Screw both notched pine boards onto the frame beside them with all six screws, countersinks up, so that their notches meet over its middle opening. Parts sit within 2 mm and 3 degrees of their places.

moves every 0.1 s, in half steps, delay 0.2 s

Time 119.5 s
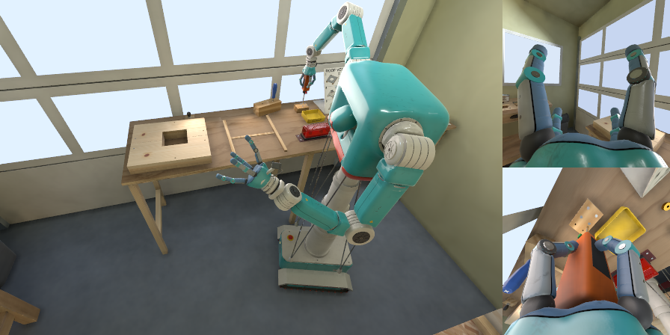C545 R597678628498600501519501402034t500476621i525500621m500525621r477500621e622569587 L490622386419448529559435548126t500573623i573500623m500427623r427500623e598682363

R504508499
R502506501
R500506500t500530481i458500466m501458467r540500470
R502506501
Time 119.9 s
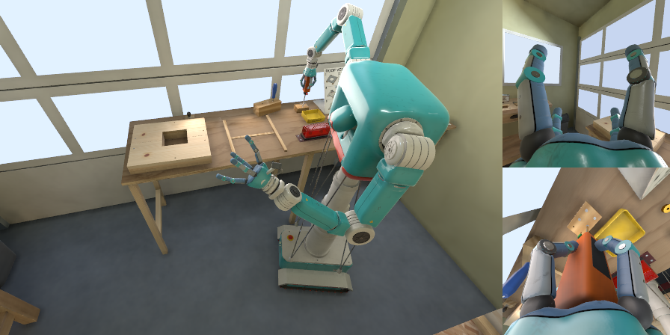C545 R598680628498600501519501402034t500476621i525500621m500525621r477500621e622570587 L490622386419448528559435548126t500573623i573500623m500427623r427500623e598682363

hold
hold
hold
R503498499
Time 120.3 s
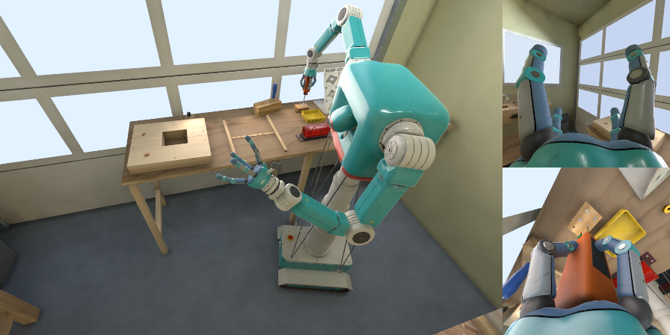C545 R598680628498600501519501402034t500476621i525500621m500525621r477500621e622571588 L490622385419448528559435548126t500573623i573500623m500427623r427500623e598682363

R503488499
R500470500
R500452500
R501438498
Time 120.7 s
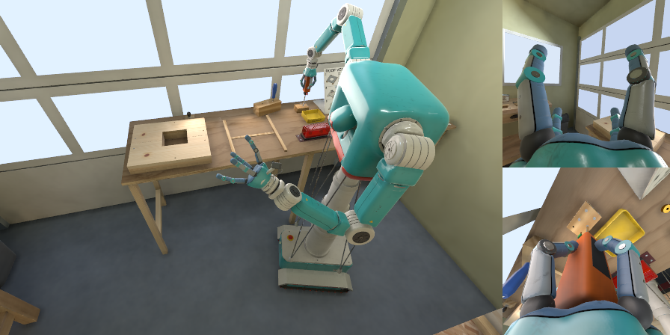C545 R598679628498600500519501402034t500476621i525500621m500525621r477500621e622570587 L490622386419448529559435548126t500573623i573500623m500427623r427500623e598682363

R501432498
R500430500
R500436500
R501458498
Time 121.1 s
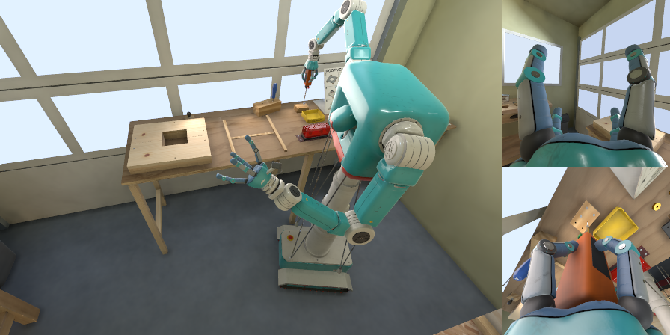C545 R598667628498600501519501402034t500476621i525500621m500525621r477500621e622563583 L490622386419448528559435548126t500573623i573500623m500427623r427500623e598682363

hold
hold
hold
hold
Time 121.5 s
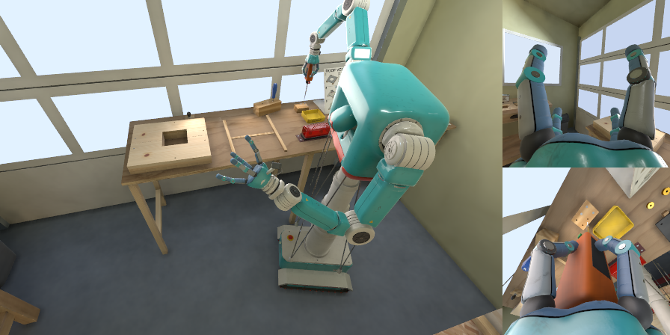C545 R598660628498600501519501402034t500476621i525500621m500525621r477500621e623558579 L490622386419448528559435548126t500573623i573500623m500427623r427500623e598682363

hold
R502496501 B503500504
B512500514
B525501531
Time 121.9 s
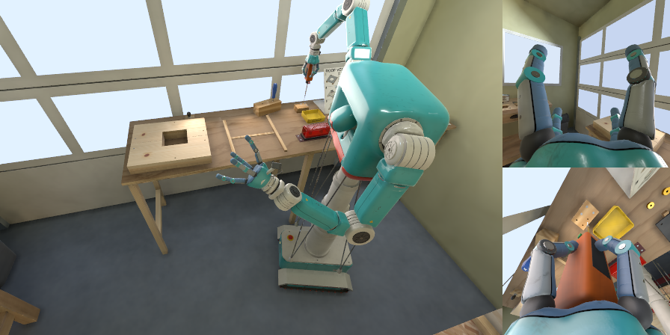C545 R598660628498600501519501402034t500476621i525500621m500525621r477500621e623558579 L490622386419448528559435548126t500573623i573500623m500427623r427500623e598682363

R486496498 L490502497 B537501549
L487504494 B547501563
R494496498 L497500497 B554502575
R499496502 B558504583
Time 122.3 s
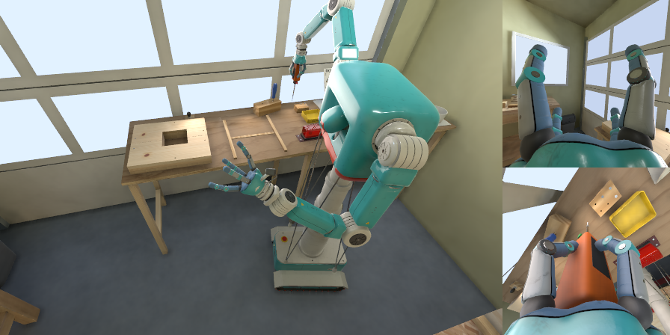C545 R571660625498600501527501404034t500476621i525500621m500525621r477500621e605558579 L483622375417448522555435552126t500573623i573500623m500427623r427500623e594682361

B557506580
B554506574
B549507562
R506498502 B540509540
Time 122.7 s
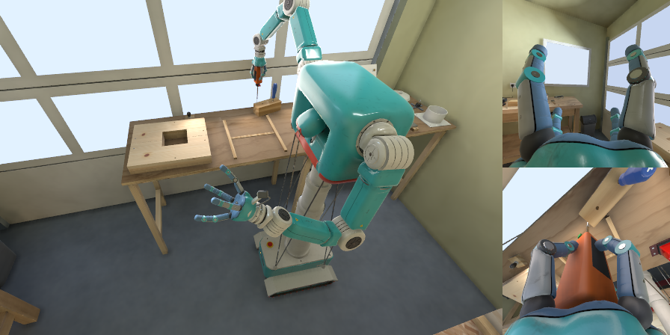C545 R507660610498600500548501412034t500476621i525500621m500525621r477500621e553558573 L478623346414448503542435563126t500573623i573500623m500427623r427500623e588682358

R506496500 B527510517
R513494504 L503494503 B515511494
hold
L513492506
